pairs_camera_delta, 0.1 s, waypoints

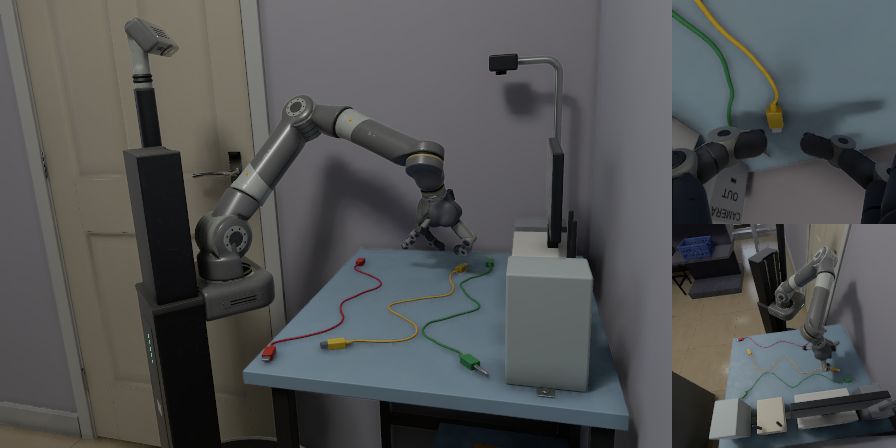R 299 68 1477, 32 79 53, -71 -17 68, 30, tips 0 -28 158, 30 122 160, 0 25 160, -30 122 160. Camera 505, -6 -97 -24

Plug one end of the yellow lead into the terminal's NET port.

position x=+9 y=+4 z=+2 rotation rx=+0.8 ry=-4.1 rz=-2.0 grip=-1 thumb thumb_x=+0 thumb_y=+0 thumb_z=+0 index index_x=+0 index_y=+4 index_z=-4 middle middle_x=+0 middle_y=-1 middle_z=+0 ring ring_x=+0 ring_y=+4 ring_z=-4
